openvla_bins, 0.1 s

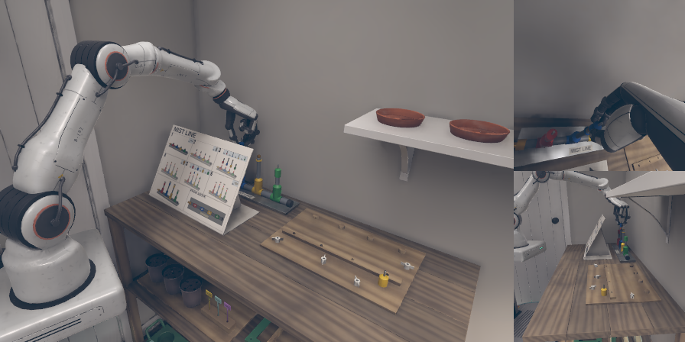R -61 -115 1267, -2 91 41, 93 -14 34, 14, tips 22 48 176, 34 81 178, 9 84 178, -15 61 79, -31 60 72. Base. Camera 639, 2 -91 -41

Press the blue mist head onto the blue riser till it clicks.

128 131 129 128 128 128 0 128 128 128 128 128 128 128 128 128 128 128 128 128 128 128 128 128 128
